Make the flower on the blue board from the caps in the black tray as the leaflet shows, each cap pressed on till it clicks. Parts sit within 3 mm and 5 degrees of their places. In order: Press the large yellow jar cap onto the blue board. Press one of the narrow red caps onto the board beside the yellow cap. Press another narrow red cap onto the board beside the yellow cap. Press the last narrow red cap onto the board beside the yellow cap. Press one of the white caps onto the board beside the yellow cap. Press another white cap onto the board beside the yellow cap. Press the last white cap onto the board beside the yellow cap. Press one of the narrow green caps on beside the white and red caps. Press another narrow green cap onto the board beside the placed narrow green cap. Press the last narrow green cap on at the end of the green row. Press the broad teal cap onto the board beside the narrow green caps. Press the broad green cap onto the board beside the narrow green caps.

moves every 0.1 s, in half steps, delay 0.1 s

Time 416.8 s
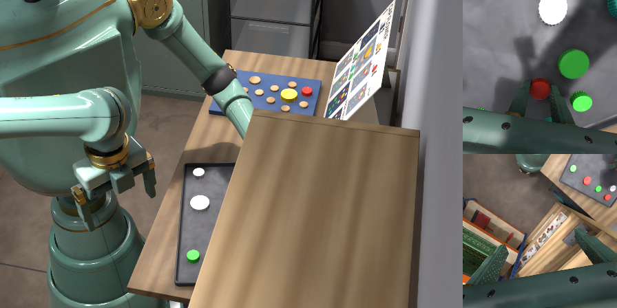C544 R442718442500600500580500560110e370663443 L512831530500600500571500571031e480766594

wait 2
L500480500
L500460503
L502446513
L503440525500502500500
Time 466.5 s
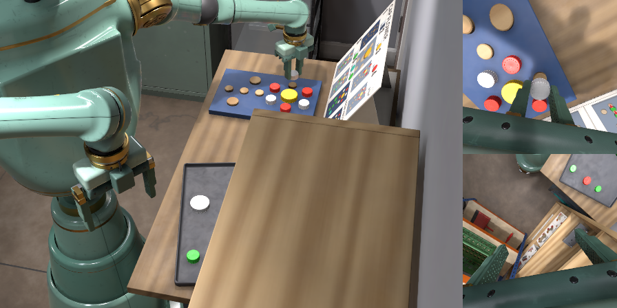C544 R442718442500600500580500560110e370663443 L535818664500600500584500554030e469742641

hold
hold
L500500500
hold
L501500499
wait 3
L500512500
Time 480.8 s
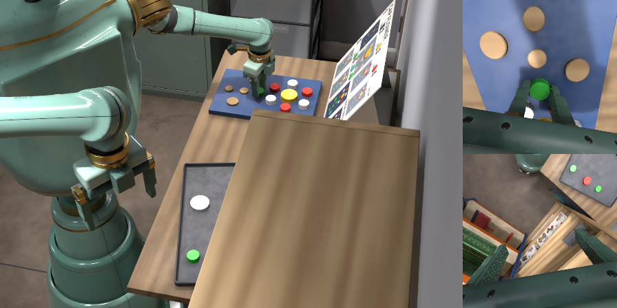C544 R442718442500600500580500560110e370663443 L509827656500600500554500584031e441749642

hold
L499500501500500500500
L499498501
L500482500
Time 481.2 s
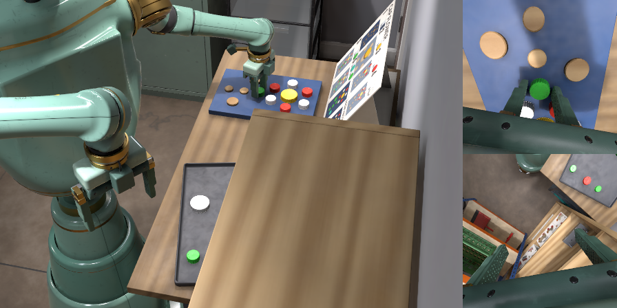C544 R442718442500600500580500560110e370663443 L509827656500600500554500584039e441749642

L500464497
L500452480e488486510
L499452460500500500511
L501464432
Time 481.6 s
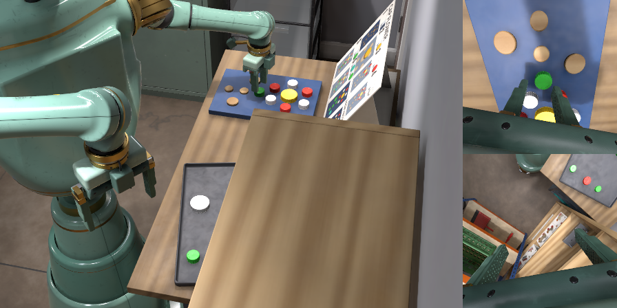C544 R442718442500600500580500560110e370663443 L509819653501600500554499584044e439747644

L501480409499500501500
L500492398
L502498397e511518488
L502500397e515522484
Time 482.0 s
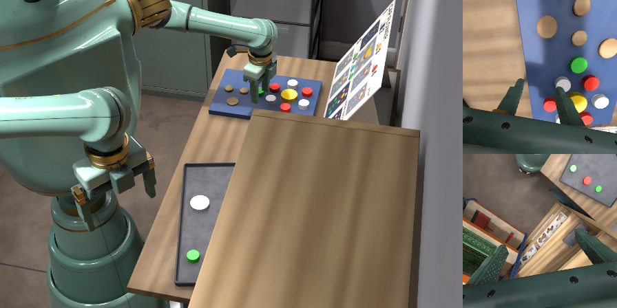C544 R442718442500600500580500560110e370663443 L509815633500600501554499584050e437746644

L502500397e522522483
L502500397
L500500398
L500500398
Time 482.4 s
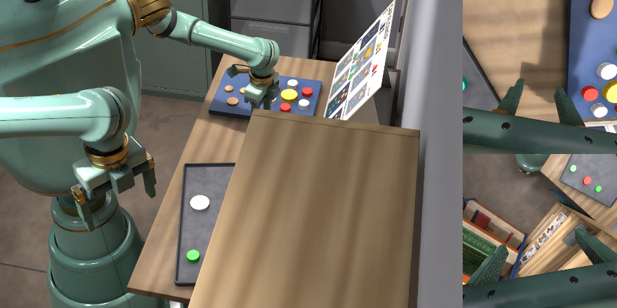C544 R442718442500600500580500560110e370663443 L509815610501600501554499584050e442751640

L500498398499500501500e542526471
L500498398e543530464
L500498398e547528459
L500500398e548528455
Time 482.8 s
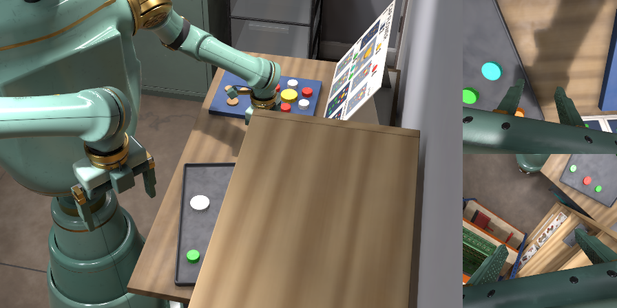C544 R442718442500600500580500560110e370663443 L509815587500600501553499585050e451757634

L500500398e547528448
L500498398e545528441
L500498398e544528434
L499500400e538528428
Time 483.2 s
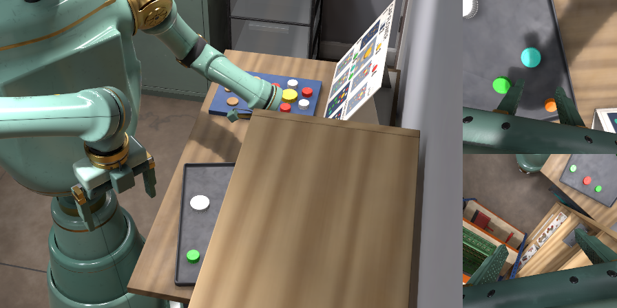C544 R442718442500600500580500560110e370663443 L510815565500600501553499585050e462763622

L500498398e534526421
L500498398e529522417
L500498398e525518413
L500498398e519512410
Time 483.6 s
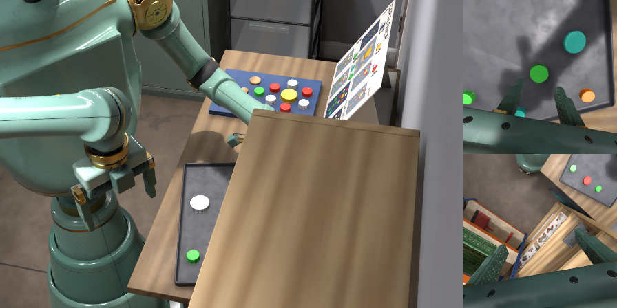C544 R442718442500600500580500560110e370663443 L510815542500600501553499585050e470769605

L499498400e515508409
L499498400
L499498400
L501502404
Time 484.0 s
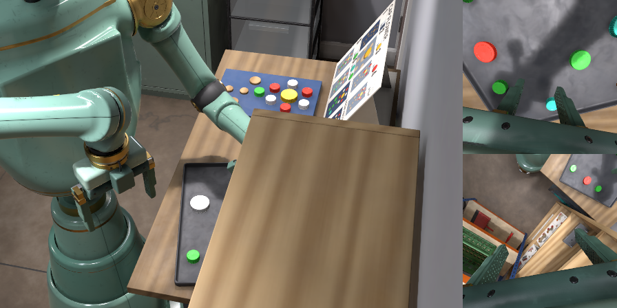C544 R442718442500600500580500560110e370663443 L510815519500600501553499585050e474771584

L501506409
L500512425497502500500
L499518443
L499522466499500499500
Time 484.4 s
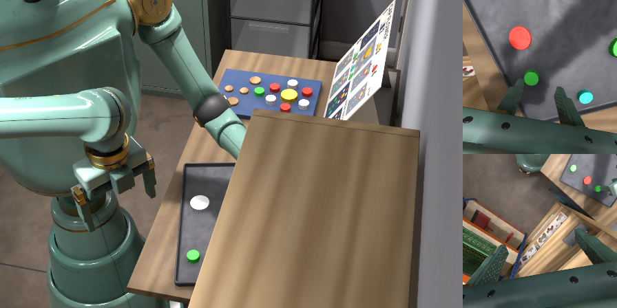C544 R442718442500600500580500560110e370663443 L511817501500600501553499585050e477768566

L500522486
L499514499
L499504501
hold
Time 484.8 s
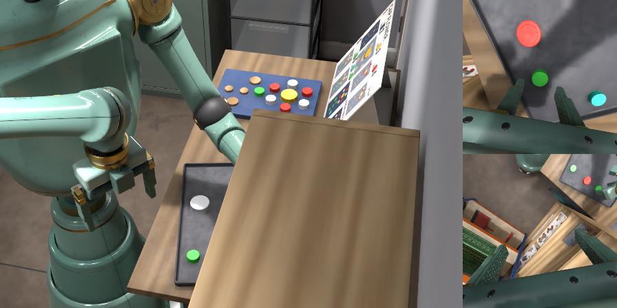C544 R442718442500600500580500560110e370663443 L510820498500600501553499585050e477766562

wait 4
L499500501
hold
hold
L499514501
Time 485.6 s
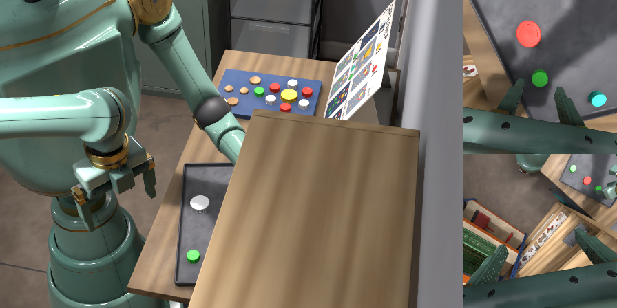C544 R442718442500600500580500560110e370663443 L510821498500600500553500585050e477767562

L499528501
L499534501
L500534500
L500530500
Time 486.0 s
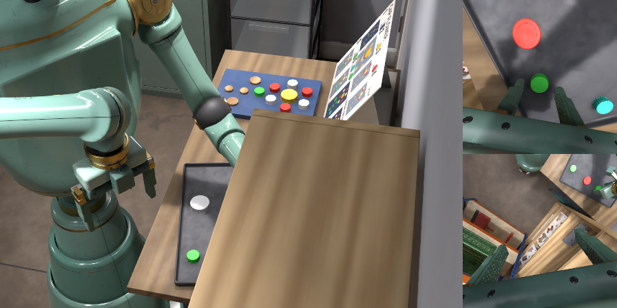C544 R442718442500600500580500560110e370663443 L510827498500600501553499585050e477767562

L500522500
L499512501
hold
hold
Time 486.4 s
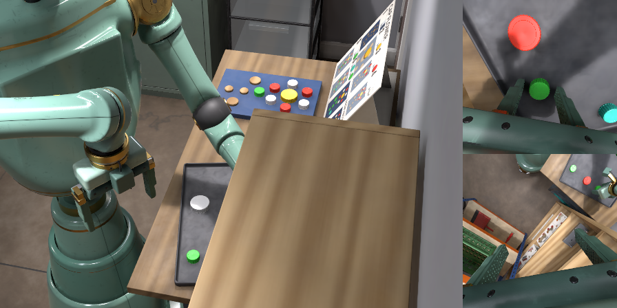C544 R442718442500600500580500560110e370663443 L510831498500600500554500584050e477766561

L500498500500500500460
L500498500500500500460
L500500500500500500464
hold
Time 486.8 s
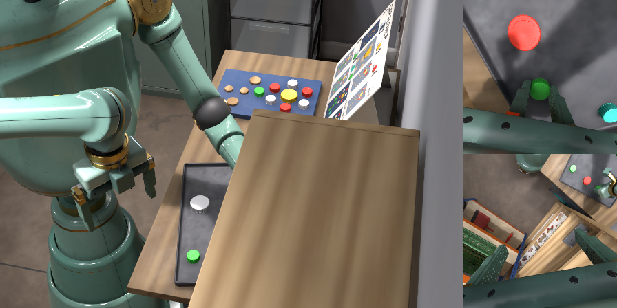C544 R442718442500600500580500560110e370663443 L510831498500600500554500584030e477766562

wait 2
L499480501
L499460501
L499444513
L498438531
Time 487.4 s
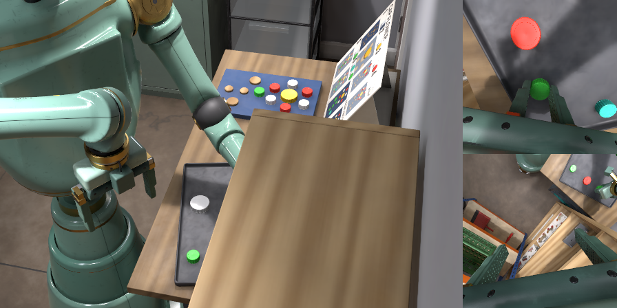C544 R442718442500600500580500560110e370663443 L510827498500600500553500585030e476767562

L496448560
L492464586
L491480602
L490492606
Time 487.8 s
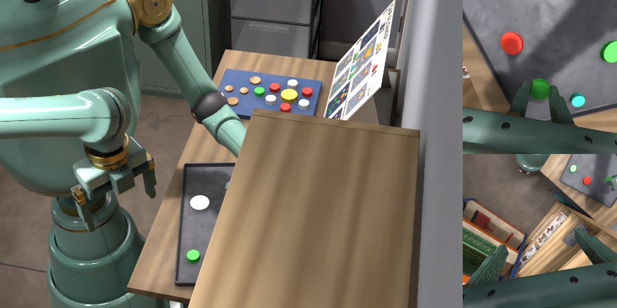C544 R442718442500600501580500560110e370663443 L509815510501600500554500584030e474770574

L493500606
L493502606
L490500606
L490500606
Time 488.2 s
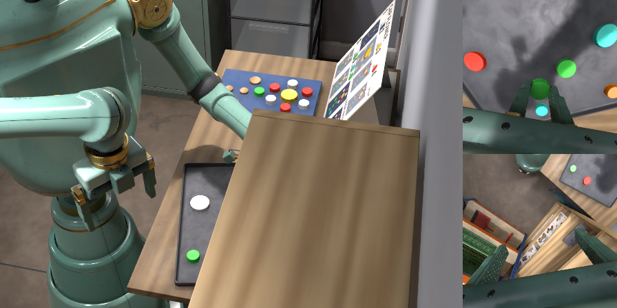C544 R442718442500600501580500560110e370663443 L507814533501600500554500584030e471771595

L491502608501498501500
L491502608e462474589
L490500606e455472582
L491500605e452468576
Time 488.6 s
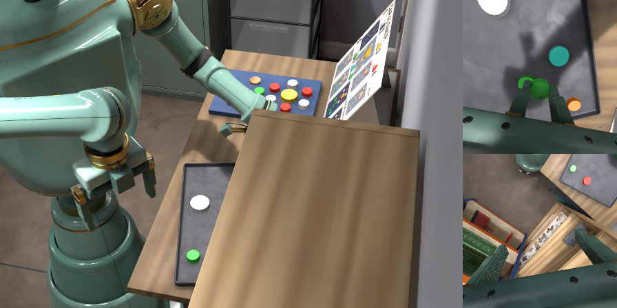C544 R442718442500600501580500560110e370663443 L505814557500600500553500585030e464766616

L491500605e449464570
L491500605e445464564
L491500605e442464555
L491500605e442464547
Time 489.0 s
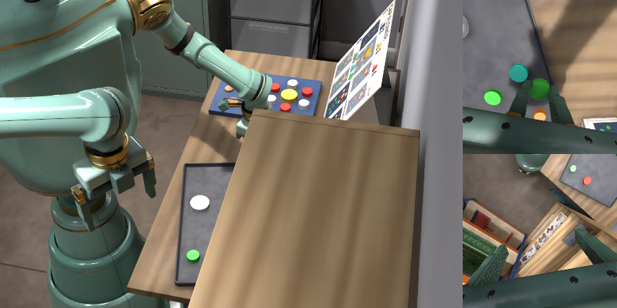C544 R442718442500600501580500560110e370663443 L503814580500600500553500585030e453758632

L491500605
L491502605
L491500605
L491500605e452470521
